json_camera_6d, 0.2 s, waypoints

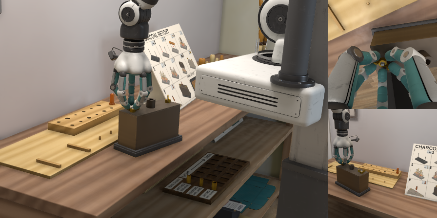R -92 -19 1544, -6 96 29, 97 12 -20, 24, tips 0 -20 146, 20 -6 147, 11 16 146, -12 16 147, -19 -6 147. Base. Camera 580, 6 -96 -29
{"arm": {"position": [-0.092, -0.019, 1.544], "rotation": [0.228, -0.271, 0.935, 0.972, 0.119, -0.203], "gripper": 0.024, "thumb": [0.000, -0.020, 0.146], "index": [0.020, -0.006, 0.147], "middle": [0.011, 0.016, 0.146], "ring": [-0.012, 0.016, 0.147], "little": [-0.019, -0.006, 0.147]}, "base": [0.000, 0.000, 0.000]}

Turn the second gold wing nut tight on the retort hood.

{"arm": {"position": [-0.090, -0.030, 1.538], "rotation": [0.108, -0.284, 0.953, 0.993, 0.085, -0.087], "gripper": 0.024, "thumb": [0.000, -0.020, 0.147], "index": [0.019, -0.006, 0.147], "middle": [0.010, 0.017, 0.146], "ring": [-0.011, 0.015, 0.147], "little": [-0.017, -0.006, 0.146]}, "base": [-0.001, -0.001, 0.000]}
